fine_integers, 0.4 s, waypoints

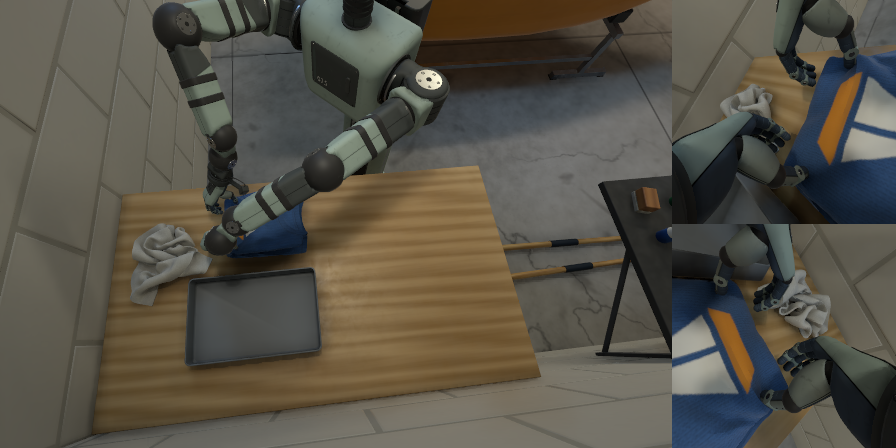R 509 -100 68, -16 16 -97, 91 -35 -21, 41, tips 13 13 104, 17 66 105, 3 66 105, -10 66 102. L 597 -15 65, -17 16 -97, -36 91 21, 41, tips 13 -12 105, 18 -66 105, 3 -66 105, -10 -67 102. Base. Camera 628 383 982, -29 -20 -94, -63 78 3
50900,-10047,6823,-24124,-16355,639,4076,1270,1266,10450,1746,6595,10538,316,6609,10522,-1044,6645,10214,59673,-1541,6542,5734,-29366,-2831,4116,1301,-1237,10466,1752,-6601,10545,308,-6626,10525,-1044,-6669,10243,0,0,0

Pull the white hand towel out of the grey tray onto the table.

52171,-11172,7146,-24952,-16917,274,4189,1269,1164,10448,1743,6660,10537,320,6665,10518,-1041,6711,10214,60867,-2681,6962,5839,-30016,-1524,4219,1309,-1143,10462,1748,-6593,10542,312,-6595,10526,-1042,-6652,10243,-15,11,1
